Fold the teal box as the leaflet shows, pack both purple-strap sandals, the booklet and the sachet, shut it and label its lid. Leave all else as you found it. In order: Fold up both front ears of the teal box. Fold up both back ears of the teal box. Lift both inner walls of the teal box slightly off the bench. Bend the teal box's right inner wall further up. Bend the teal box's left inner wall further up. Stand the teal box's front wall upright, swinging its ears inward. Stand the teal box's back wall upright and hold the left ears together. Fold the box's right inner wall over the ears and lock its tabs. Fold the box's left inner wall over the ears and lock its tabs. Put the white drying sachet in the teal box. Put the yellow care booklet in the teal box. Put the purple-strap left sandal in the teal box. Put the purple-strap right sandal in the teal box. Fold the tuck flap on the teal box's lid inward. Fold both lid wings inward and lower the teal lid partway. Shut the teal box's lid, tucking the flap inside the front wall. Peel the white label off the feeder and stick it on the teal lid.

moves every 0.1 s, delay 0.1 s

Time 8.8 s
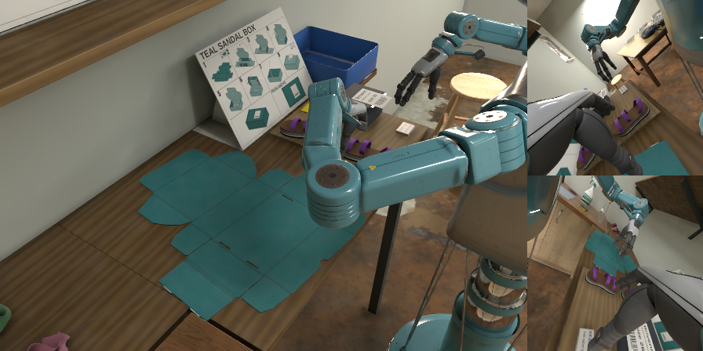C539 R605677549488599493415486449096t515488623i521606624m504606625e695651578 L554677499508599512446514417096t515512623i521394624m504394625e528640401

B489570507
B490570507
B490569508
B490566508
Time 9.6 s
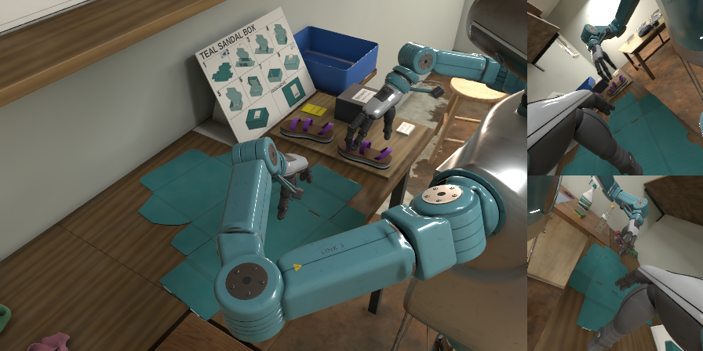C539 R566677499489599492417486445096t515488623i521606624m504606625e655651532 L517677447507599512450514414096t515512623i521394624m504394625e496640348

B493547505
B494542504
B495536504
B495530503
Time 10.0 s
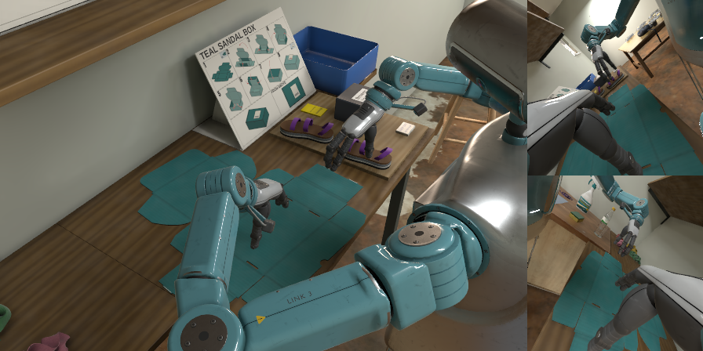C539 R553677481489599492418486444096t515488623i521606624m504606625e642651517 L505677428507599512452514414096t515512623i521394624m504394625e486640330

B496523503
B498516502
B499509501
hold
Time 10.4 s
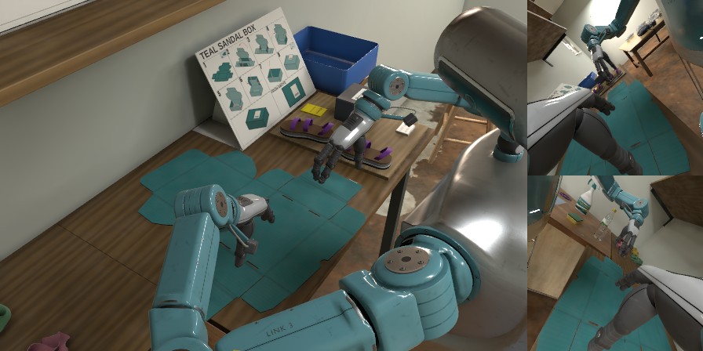C539 R547676473489599492419486444096t515488623i521606624m504606625e637651511 L499677420507599512452514413096t515512623i521394624m504394625e482640323

hold
hold
Lm500503500
Li498500500m500520498
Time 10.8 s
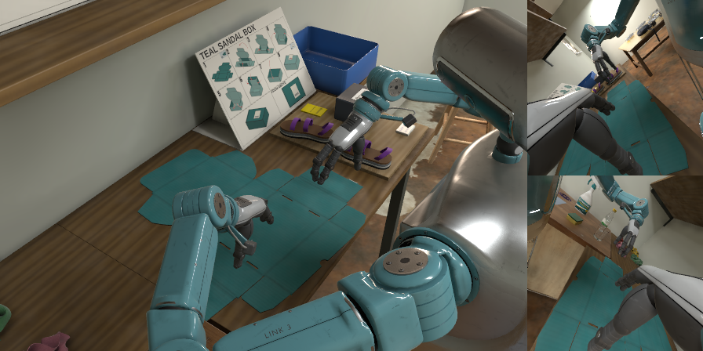C539 R547677473489599492419486444096t515488623i521606624m504606625e637651511 L499677420507599512452514413096t515512623i521394624m504394625e482640323

Li496500500m500547483
Li495500500m502556459
Lm502541454
Li498500500m502517466
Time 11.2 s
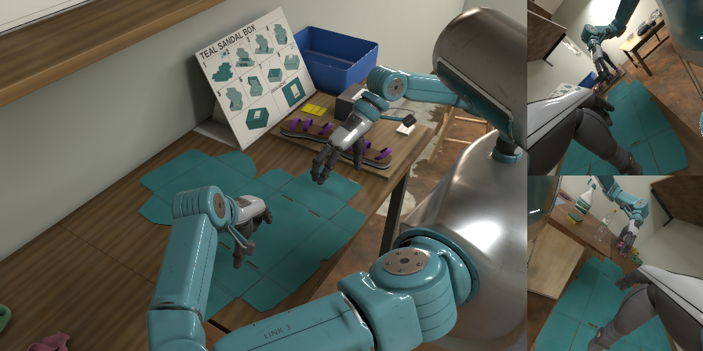C539 R547677473489599492419486444096t515488623i521606624m504606625e637651511 L499677420507599512452514413076t515512623i517395624m505448598e482640323

hold
hold
hold
Rm500497500 Lm500500499
Ri498500500m500480498
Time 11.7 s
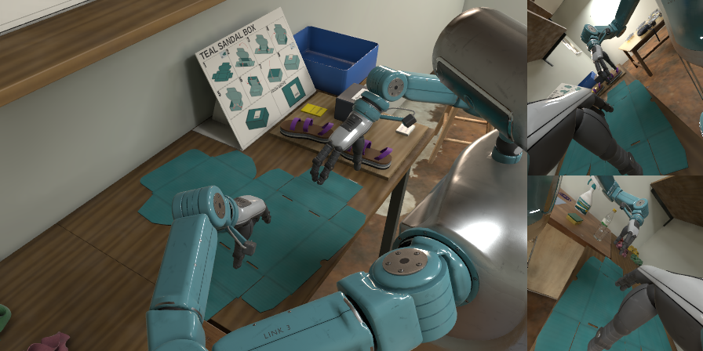C539 R547677473489599492419486444096t515488623i521606624m504606625e637651511 L499677420507599512452514413072t515512623i516395624m506456575e482640323

Ri496500500m500453483
Ri495500500m502444459
Rm502459454
Ri498500500m502483466
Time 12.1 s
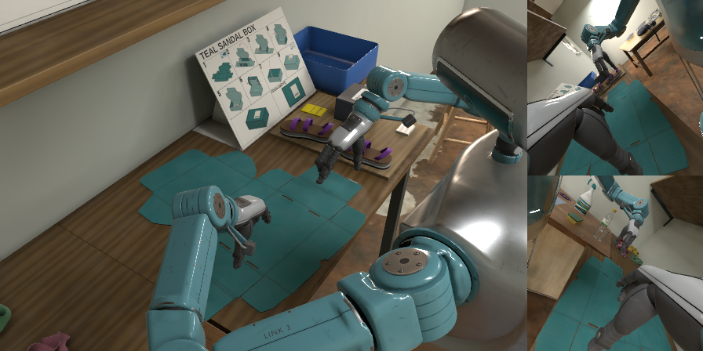C539 R547677473489599492419486444076t515488623i517605624m505552598e637651511 L499677420507599512452514413072t515512623i516395624m506456574e482640323

hold
Rm500499495
Rt500501500i499499500 Lt500499500i499501500
R501503501t500506501i499493501 L500503499t500494501i499506501
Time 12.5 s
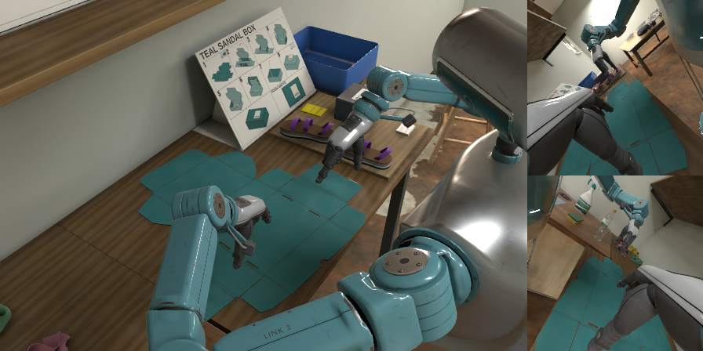C539 R547677473489599492419486444071t515488623i516605624m506543575e637651511 L499677420507599512452514413071t515512623i516395624m506456574e482640323

R503508501t500511501i500489501 L500508498t500489501i500511501
R505514502t500514500i500486499 L500514497t500486501i500514500
R506518502t500513496i500487492 L500517497t500487496i500514493
R506519503t500512489i500487485 L500519497t500488490i500513486
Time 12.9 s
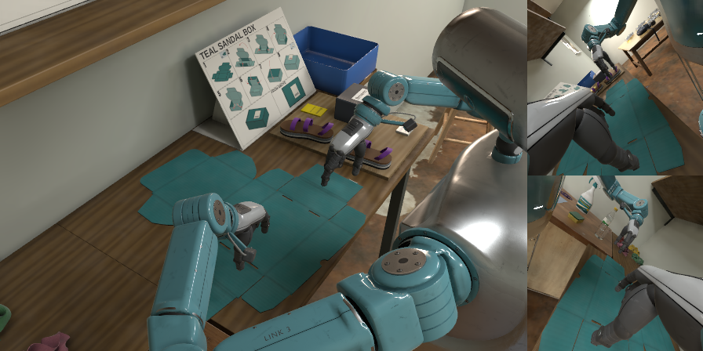C539 R549682473489599492419486444048t515503623i515588623m506543574e640652510 L499682418507599512452514413048t515497624i515411624m506456574e483641322

R506519503t501513486i501490488 L500519496t501487483i501510484
R506519503t501514496i501492501m500500498 L500519496t501488495i500503502m500500499
R507520503t499501497i500499497m500501500 L500519496t499500498i500499499m501500500
R507520503t499501497i499499499 L500520496t499499496i500501497m500500501
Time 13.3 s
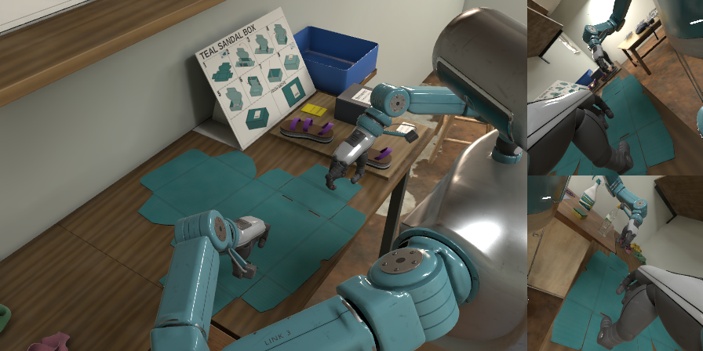C539 R551690475489599492419486444028t516517615i516577615m506543573e644654509 L499690417507599512452514413031t516484614i515419617m506456574e484644320

R507519503t500509493i501490494m500500499 L500519496t499493496i501511493m500500499
R506519503t500498497i500501497m500500501 L500519496t501481493i503519493m500500497
R506519503t500500501i500500499m500499500 L500519496t500501497i500499497m499500500
R506519503t501496498i500503498m500500501 L500519496t501505497i500495498m500500501
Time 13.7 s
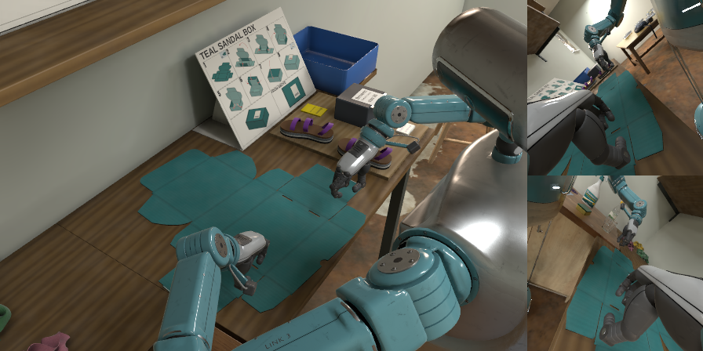C539 R554698476489599492419486444027t515517610i516576609m506544574e648656507 L499698415507599512452514413014t516474608i517433607m506456572e485646319

R507519503t500498497i500503498 L501519496t500511499i499489500
R507520503 L501520496i499495500
R506519503 L500519497
R504513502 L500514497
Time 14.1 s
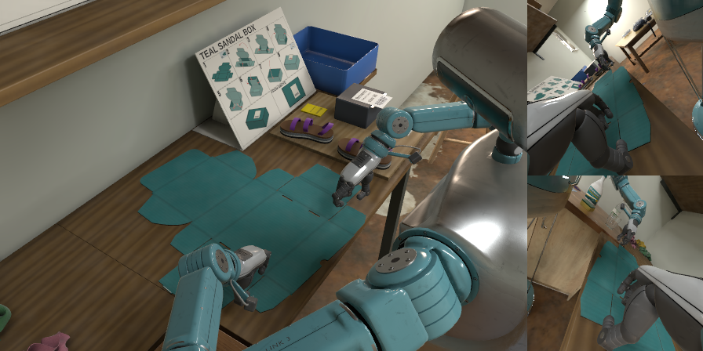C539 R557707477489599492419486444030t516516607i516578608m506544574e651658506 L500707414507599512452514413030t516484607i516422607m506456574e486648318

R502506501
hold
hold
R500507500 L500507500
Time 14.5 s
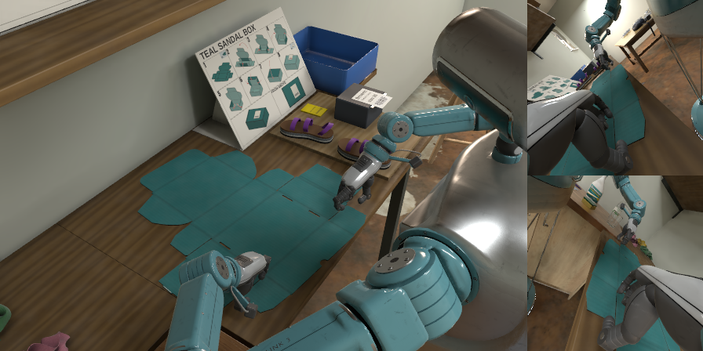C539 R557708478489599492419486444031t516515607i516578608m506544574e652658505 L500708413507599512452514413030t516484607i516422607m506456574e486649318

R500514500 L500514500
R500513499 L501514500
R500508499 L501508501
R499505499 L501505501
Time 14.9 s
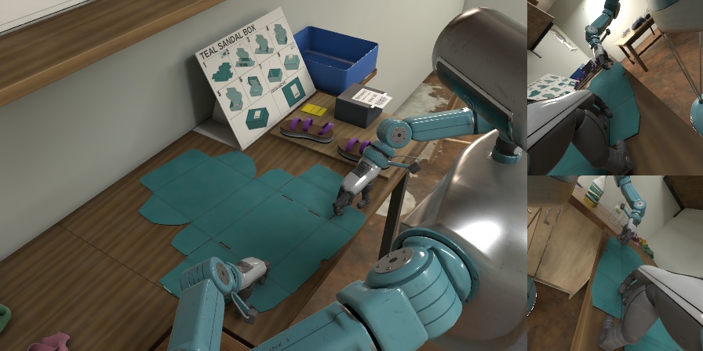C539 R557712477489599492419486444031t516515607i516579608m506544574e651660505 L500713413507599512452514413030t516484607i516422607m506456574e486651319

R499505499 L501504501
hold
R499505499t501500500
hold
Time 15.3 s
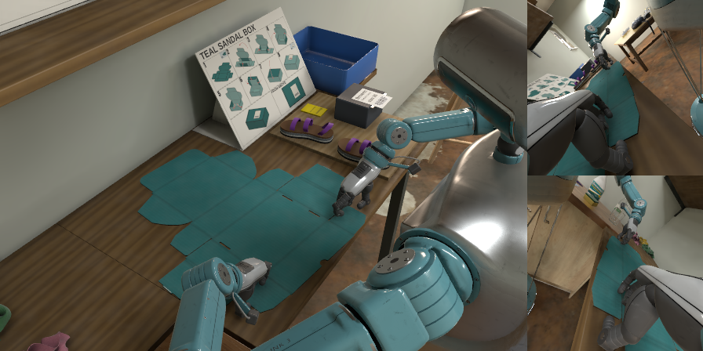C539 R557713477489599493418487444031t516516607i516578608m506544574e651660505 L500713413506599512452514413030t516484607i516422607m506456574e486651319

hold
R498504497 L502503502
R496503496 L503502504
R496502495499499501500 L504501505
R496502495 L504501504e498499504
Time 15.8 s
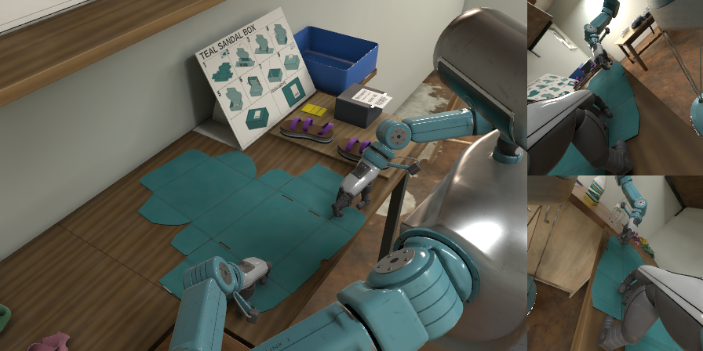C539 R557713477489599493419487443031t516516607i516579608m506544574e650661505 L500713414506599512452513413030t516484607i516422607m506456574e486651320

R497500496 L504499503
R497498496 L504496503
R497494496 L503493503t501499500
R497490495 L503490503t501498499
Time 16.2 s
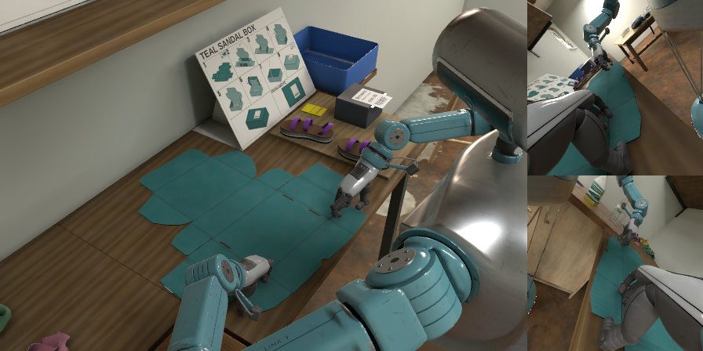C539 R556712476489599493419487443033t516513608i516579608m506544574e650661505 L501712415506599512452513413033t515487608i516422607m506456574e485650320

R497486495t501503499 L504487504t501497499
R495484494t501504498 L506484506t501496498
R493483492 L508482508
R491482490t501505498 L510482510t501495497
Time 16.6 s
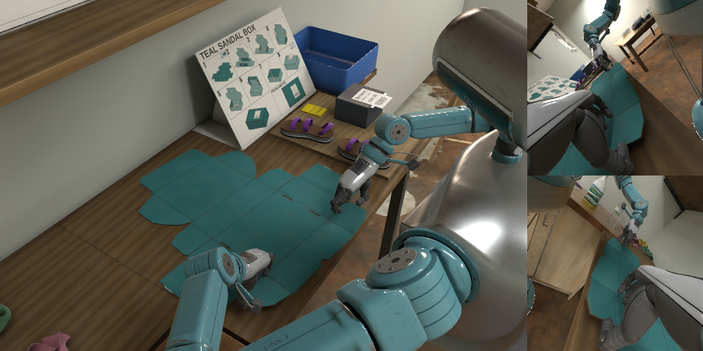C539 R555706475489599493419487443034t516513608i516579608m506544574e649659506 L502706416506599512452513413033t515488608i516422607m506456574e485649321

R489483487t501506497 L512483513t502494497
R486484484 L514485515
R483487481t501506498e479503502 L517488518t502495498
R482492479t501505498e478505501 L518492520t501496498
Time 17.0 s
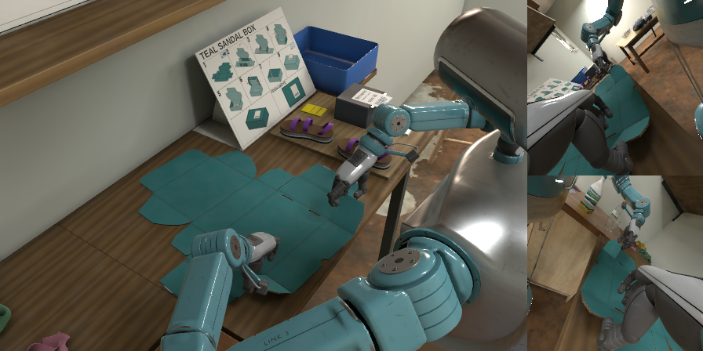C539 R552698471489599493419487443031t516515607i516579608m506544574e643658507 L506697420506599512452513413030t516484607i516422607m506456574e483648325

R481498478e477508499 L519498521t501498499
R482503480 L517503519
R488506488t500498501 L511503513t501502501
Rt500497501 Lt500503501
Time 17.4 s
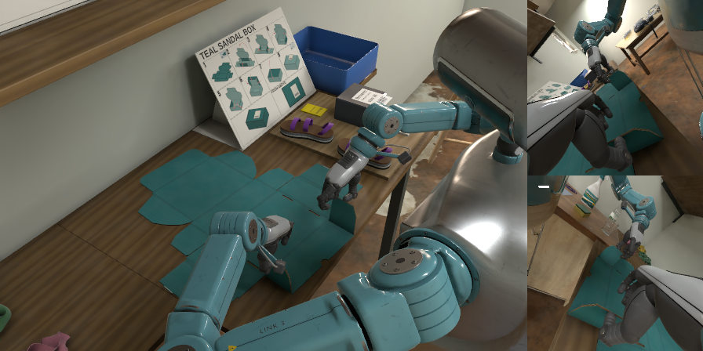C539 R544696463489599492419487443026t517520605i516579608m506544574e634661507 L513696428507599512452513413026t517480606i516422607m506456574e481651333

Rt499497501 Lt500503501
Rt499497501 Lt500503501
R499500500 Lt499502500
Rt500498500 Lt499502500
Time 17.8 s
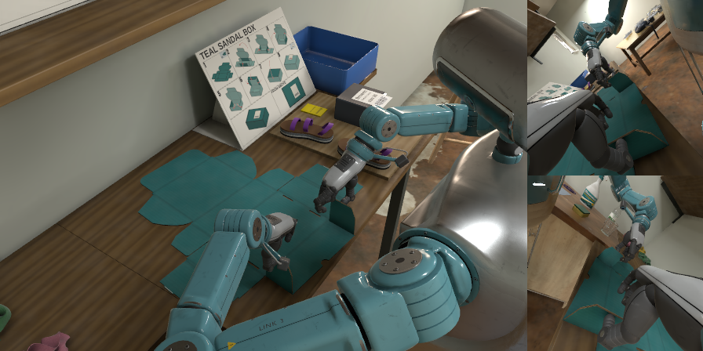C539 R544696462489599492419486443030t516516607i516579608m506544574e634661507 L513696428507599512452514413030t517484607i516422607m506456574e482650333

Rt500499500 Lt499501500
Rt500499500 L499501500
R500500500
hold
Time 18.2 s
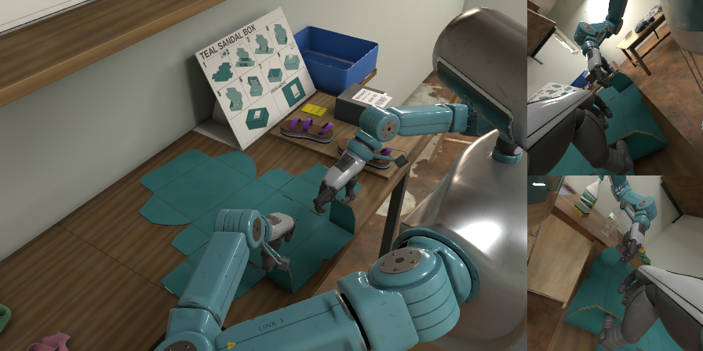C539 R544696462488599492419486443031t516515607i516579608m506544574e634661507 L513696428507599512452514413031t516485607i516422607m506456574e482650333

hold
R496502496499500501500i501494500 L504502504501500499500i501506500
R493504491497500503500i501489500 L508504508503500498500i501511500
R491506489496500505500i501488500 L510505510506501497500i501512500
R492506489496499507500i501488500 L510506509507501497500t500499500i501512500
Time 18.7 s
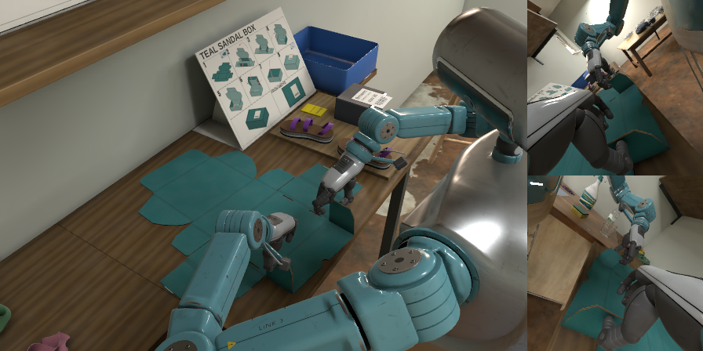C539 R542697460486598490419482444028t516515607i517571608m506544574e633664505 L515697430509598515452518414027t516485607i517429607m506456574e482653334

R492507490495499507500t500504499i500500499 L509507509508501496500t500496499i500499499
R493508490495499507500t500505499i500502499m500500498 L509508509508501496500t501495499i500497499m500500498
R493509491495499507500t500506499i500500499 L508509508507500496500i500499499
R494509492495499507500t501506499m500500497 L508510507507501496500t501494499i501504500m500500498
